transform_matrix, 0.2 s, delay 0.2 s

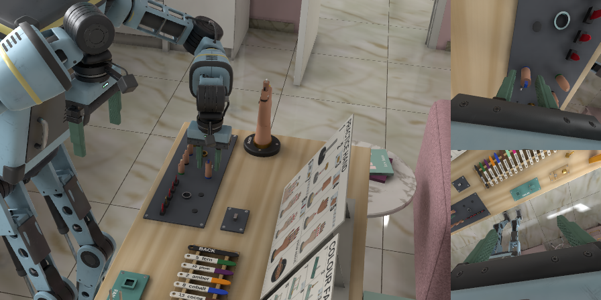R 401 -321 430, 0 0 -100, 0 -100 0, 110. L 407 175 43, -1 0 -100, -98 -20 1, 36. Base. Camera 1004 -1190 1100, -31 77 -56, 92 39 3
right matrix: 1.000 -0.001 -0.002 0.401 -0.001 -1.000 0.001 -0.321 -0.002 -0.001 -1.000 0.430; gripper: 0.110
left matrix: 0.200 -0.980 -0.007 0.407 -0.980 -0.200 -0.002 0.175 0.000 0.008 -1.000 0.043; gripper: 0.036
base: 0.000 0.000 0.000

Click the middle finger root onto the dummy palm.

left matrix: 0.200 -0.980 -0.007 0.407 -0.980 -0.200 -0.002 0.175 0.000 0.007 -1.000 0.043; gripper: 0.000
